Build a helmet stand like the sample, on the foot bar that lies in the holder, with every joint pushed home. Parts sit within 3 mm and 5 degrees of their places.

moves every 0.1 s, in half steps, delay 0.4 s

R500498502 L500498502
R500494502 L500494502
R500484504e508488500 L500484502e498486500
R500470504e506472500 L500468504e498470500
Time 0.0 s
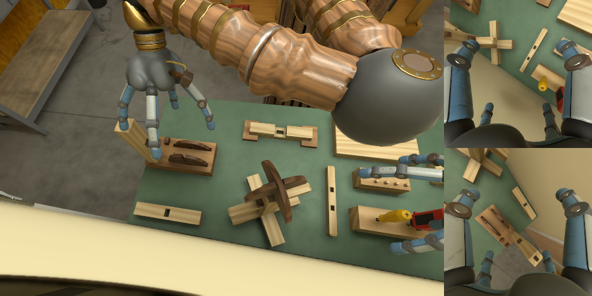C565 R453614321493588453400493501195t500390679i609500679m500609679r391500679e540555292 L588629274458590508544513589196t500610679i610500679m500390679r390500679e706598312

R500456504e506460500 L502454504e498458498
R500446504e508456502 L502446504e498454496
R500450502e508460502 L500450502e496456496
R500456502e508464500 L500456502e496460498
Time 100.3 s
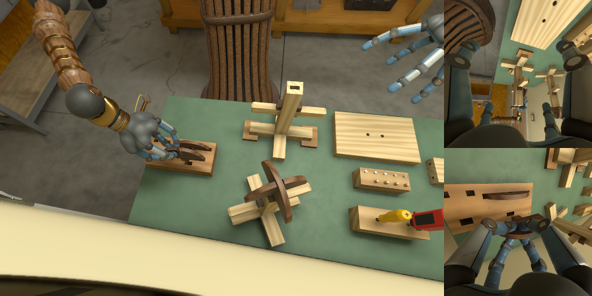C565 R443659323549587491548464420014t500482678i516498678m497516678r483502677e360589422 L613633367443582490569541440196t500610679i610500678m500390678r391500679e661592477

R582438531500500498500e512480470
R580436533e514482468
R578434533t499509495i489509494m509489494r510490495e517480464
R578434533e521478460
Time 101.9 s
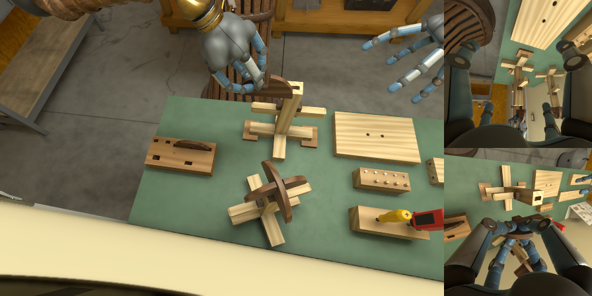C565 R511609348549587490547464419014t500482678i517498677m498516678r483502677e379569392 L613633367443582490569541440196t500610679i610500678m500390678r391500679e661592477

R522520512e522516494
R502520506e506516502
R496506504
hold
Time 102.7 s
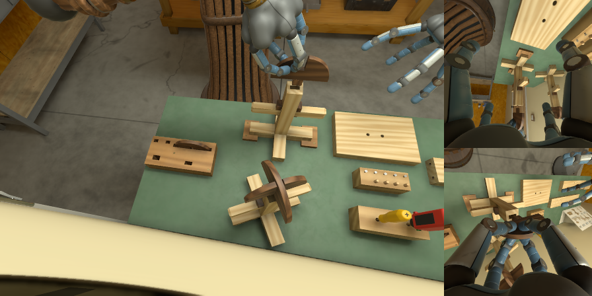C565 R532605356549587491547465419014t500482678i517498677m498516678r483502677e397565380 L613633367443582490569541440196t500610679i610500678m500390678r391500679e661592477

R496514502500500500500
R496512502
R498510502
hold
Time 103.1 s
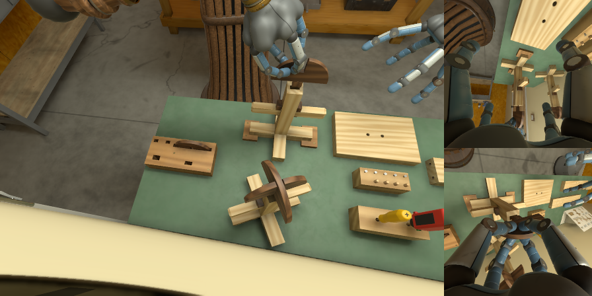C565 R532608356548587491547466419014t500482678i517498677m498516678r483502677e397565380 L614633367443582490569541440196t500610679i610500678m500390678r391500679e661592477

R498500502t499510495
Rt499510494
Rt499510494
R498500504t499510494
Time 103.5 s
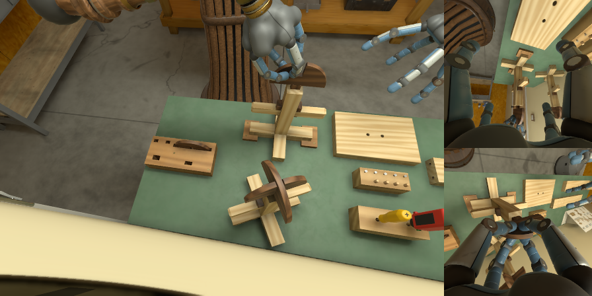C565 R532611356548587491547466419014t500483678i517499678m498516678r483502677e397567380 L613633367443582490569541440196t500610679i610500678m500390678r391500679e661592477

R498510504t499510494
R498520502t499510495
R496520502t499510495
R498514504t499510494m510488493
R498506504t499510494
Rt499510494i489509494
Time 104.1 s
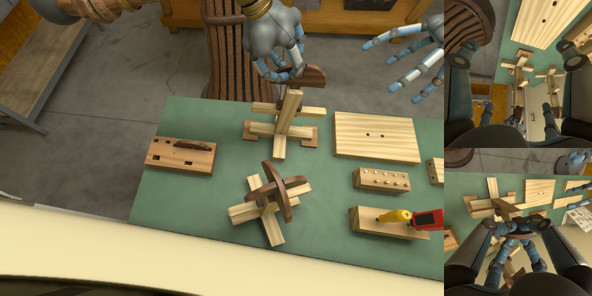C565 R532612356548587491547466419014t500483678i517499678m498516678r483502677e397568380 L613633367443582490569541440196t500610679i610500678m500390678r391500679e661592477

Rt499510495
Rt499510495
Rt499507496i492504496m507491495r507493496
Rt500502499i497502499m503497499r503497499
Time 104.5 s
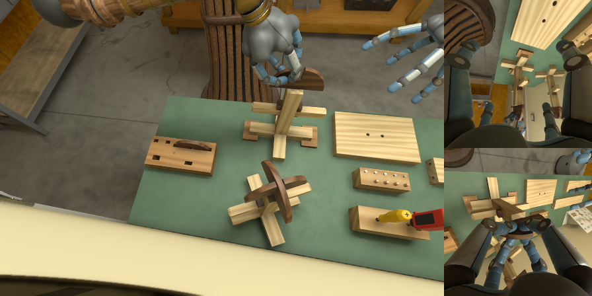C565 R532615356548587491547466419014t500483678i517499677m498516678r483502677e397570381 L613633367443582490569541440196t500610679i610500678m500390678r391500679e661592477

Rt500499500i501500500m500501500r499500500
Rt500499500m500501500
Rt500498500i502501500m501502500r498499500
Rt500498500i503501500m501502500r498499500
Rt500494500i507501500m501507500r493498500
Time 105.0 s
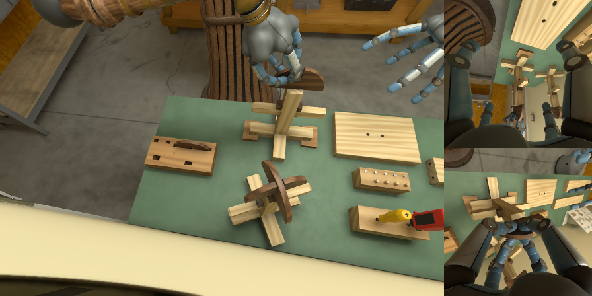C565 R532615356548587491547466419015t500482678i517498678m497517678r483503677e397571381 L613633367443582490569541440196t500610679i610500678m500390678r391500679e661592477

Rt500487500i514502500m502514500r486497501
Ri512501501m502513500
Rt500493501i508501502m502508501r492498502
Ri503500501r498499501
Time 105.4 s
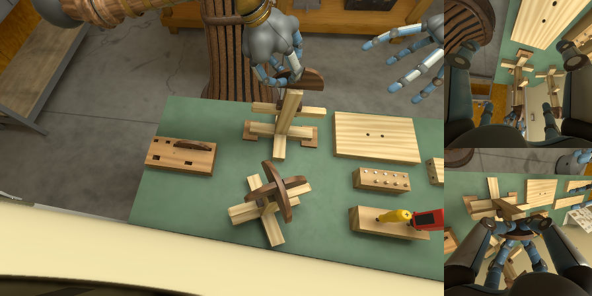C565 R532615356548587491547466419020t500480678i520498678m497519678r480503677e397571381 L613633367443582490569541440196t500610679i610500678m500390678r391500679e661592477

hold
hold
hold
R496494502
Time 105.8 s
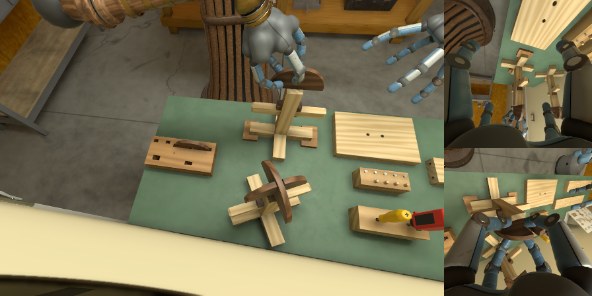C565 R532615356548587491547466419045t500468679i532500679m500532679r468500679e397571381 L613633367443582490569541440196t500610679i610500678m500390678r391500679e661592477

R486476504e492482498
R472458506
R450448505
R428454501
R416496493e437500537
R412542487
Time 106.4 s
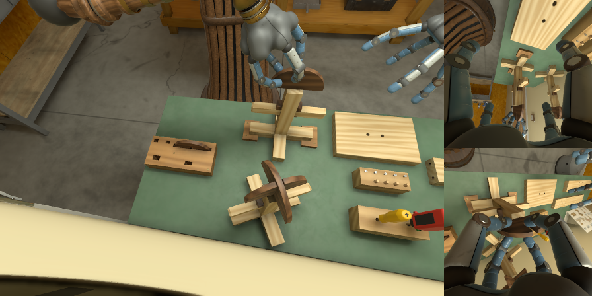C565 R530612356548587491547466419044t500468679i532500679m500532679r468500679e396569381 L614633367443582490569541440196t500610679i610500678m500390678r391500679e661592477

R412562481500498498500
R410564481
R410562483e445532561
R410560483e449528561
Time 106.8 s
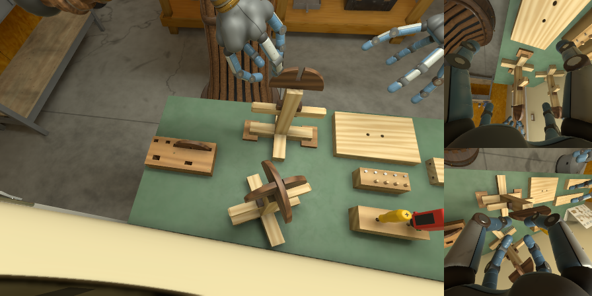C565 R515608355548587491547466419044t500468679i532500679m500532679r468500679e384566387 L613633367443582490569541440196t500610679i610500678m500390678r391500679e661592477

R408558483500500500500e453524561
R410558485
R408558483500500500500
R408558483
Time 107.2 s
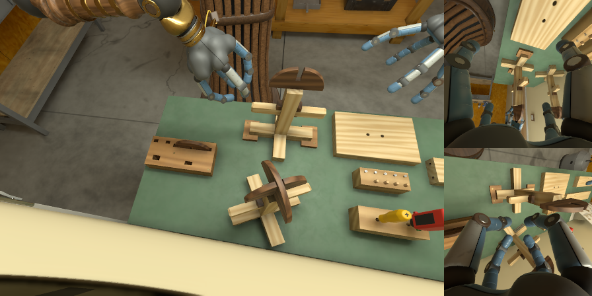C565 R496622351549587491547465419044t500468679i532500679m500532679r468500679e370575401 L613633367443582490569541440196t500610679i610500678m500390678r391500679e661592477

R408558483e471516552
R408558483500500500500e475512548
R408558483e481516544
R410558483e485518540
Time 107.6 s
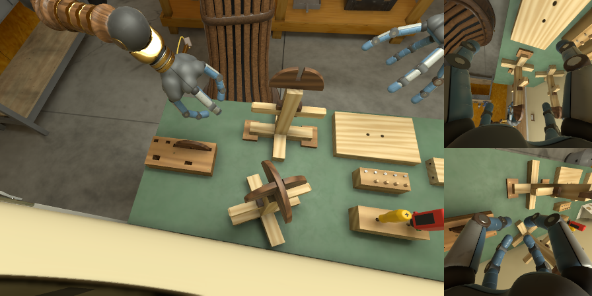C565 R476635347550586491547464419044t500468679i532500679m500532679r468500679e360582416 L613633367443582490569541440196t500610679i610500678m500390678r391500679e661592477

R412556483498500500500e490516534
R420556485e494516528
R448552491500500500500e502518516
R478544496e508516504
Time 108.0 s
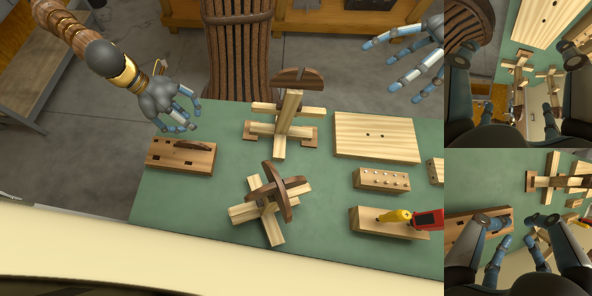C565 R456648343551586492547464420044t500468679i532500679m500532679r468500679e354586428 L613633367443582490569541440196t500610679i610500678m500390678r391500679e661592477

R494526500
hold
hold
hold
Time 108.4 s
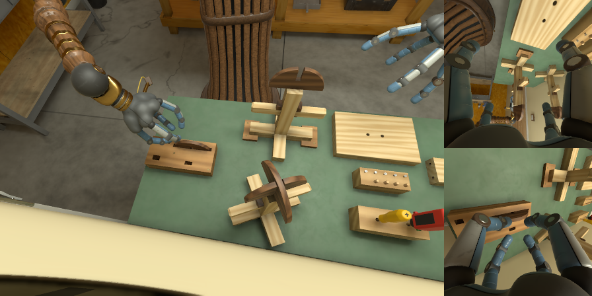C565 R442660340552585492547463420044t500468679i532500679m500532679r468500679e353590435 L613633367443582490569541440196t500610679i610500678m500390678r391500679e661592477

R500520502t500502500i498500500m500498500r502500500
R500544502t500503499i496500499m500496499r504500499
R500556502498500500500t500502500i498500500m500498500r502500500
R498556502t500503499i496500499m500496499r504500499
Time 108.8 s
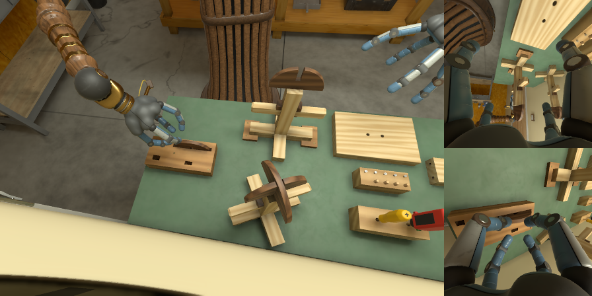C565 R442662340551586491547464420044t500468679i532500679m500532679r468500679e353591435 L613633367443582490569541440196t500610679i610500678m500390678r391500679e661592477

R498552504t500500501i500500501m500500501r499500500e514520498
R498540502
R498522502r498500501
Ri501500500m500501500
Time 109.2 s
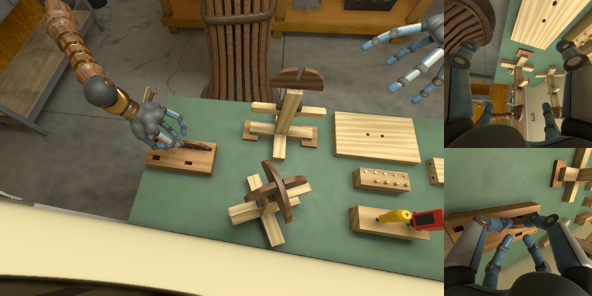C565 R442672340551586491548463420039t500470679i529500678m500530679r471500678e356595436 L613633367443582490569541440196t500610679i610500678m500390678r391500679e661592477

hold
hold
Rt500504500i497500500m500496500r503500500
Rt500506500i495500500m500494500r506500500
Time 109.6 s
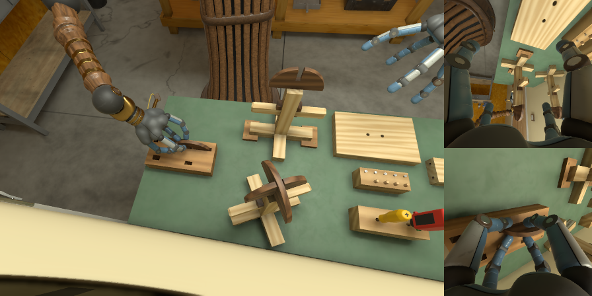C565 R442679340551586491548463420040t500470679i529500679m500529679r470500679e358599437 L613633367443582490569541440196t500610679i610500678m500390678r391500679e661592477

Rt500506500i495500500
Rt500506500i494500500m500494500r506500500
Rt500506500i495500500m500494500r506500500
Rt500506500i494500500m500494500r506500500
Rt500507499i494500499m500494499r506500499
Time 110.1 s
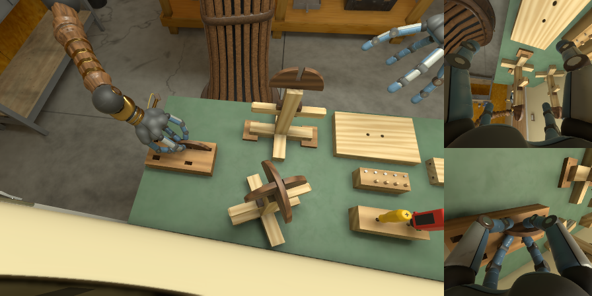C565 R442679340551586491548463420032t500475680i527500679m500526679r473500679e358599437 L613633367443582490569541440196t500610679i610500678m500390678r391500679e661592477

Rt500501499i494500500m500498499r501500499
Rt500504498i497500499m501496498r505499498
Rt500507496i493501496m501490495r510499495
Rt500511494i488501492m501485492r516499492
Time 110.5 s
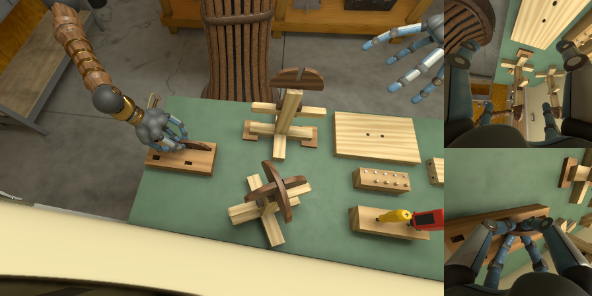C565 R442679340551586491548463420020t500481680i521500679m500521680r479500680e358599437 L613633367443582490569541440196t500610679i610500678m500390678r391500679e661592477

Rt500512494i486502492m501483491r517498491
R500496502i488503493m503485492r515497492
R500482502i490504495r513495493
R498466502i491504495m505487493r513494493
